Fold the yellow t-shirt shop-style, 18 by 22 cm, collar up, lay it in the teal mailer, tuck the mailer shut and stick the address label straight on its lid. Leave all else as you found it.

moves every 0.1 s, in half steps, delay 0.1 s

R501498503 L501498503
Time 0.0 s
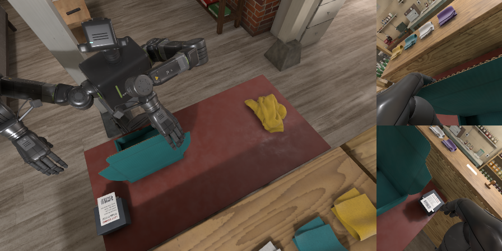C561 R369664310500600500568500427096t515488623i521606624m504606625r487607622l472604602e295634377 L471664328500600500432500573096t515512623i521394624m504394625r487393622l472396602e502633408

L501480503
L503450503
L505428504
L508424507
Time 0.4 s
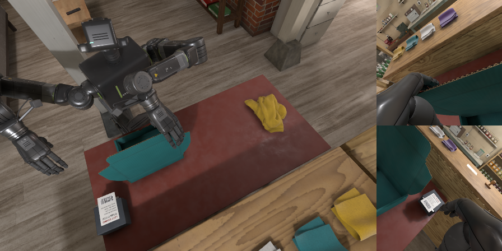C561 R369664310500600500568500427096t515488623i521606624m504606625r487607622l472604602e295635377 L471658328500600500432500573096t515512623i521394624m504394625r487393622l472396602e501632408

L519430513
L533432521e494458532
L553436530e506460546
L571440540e518468554
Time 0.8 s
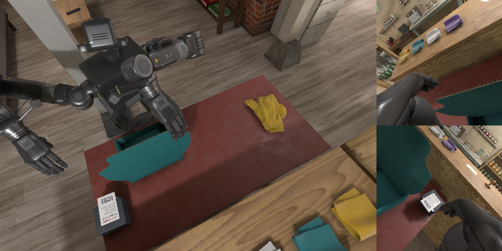C561 R369664310500600500568500427096t515488623i521606624m504606625r487607622l472604602e295634377 L477643331500600500431500573096t515512623i521394624m504394625r487393622l472396602e499623413

L580456545e532490550
L583474548e541502554
L578488551
L576496557
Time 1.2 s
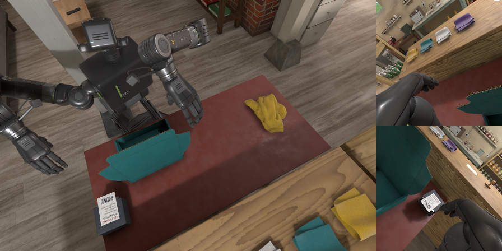C561 R369664311500600500568500427096t515488623i521606624m504606625r487607622l472604602e295635377 L492637340500600500432500573096t515512623i521394624m504394625r487393622l472396602e506623423

L572496563
L570498569
L566498574
L564498576e537518573
